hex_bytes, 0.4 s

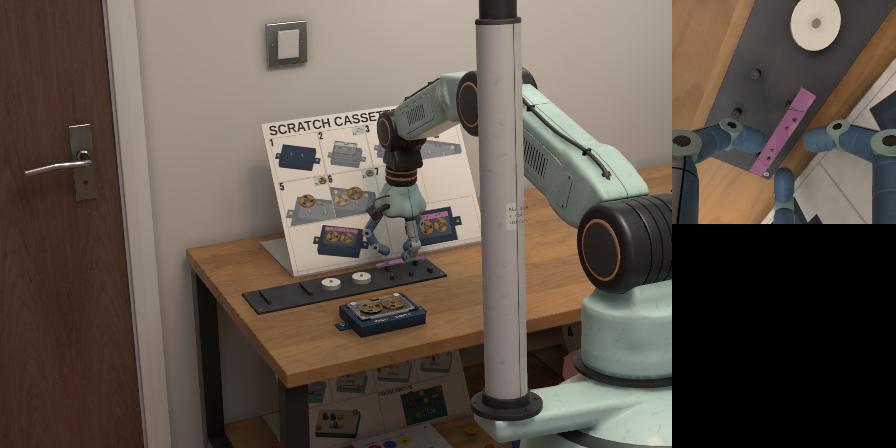R 107 849 1973, -1 100 1, -39 -1 92, 35, tips 0 -25 132, 22 13 133, -22 13 133. Camera 879, -1 37 93, 100 2 0

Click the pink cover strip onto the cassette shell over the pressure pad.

81480888E8037F87ECD228007EE7FD7E77EB7F28137F47F1
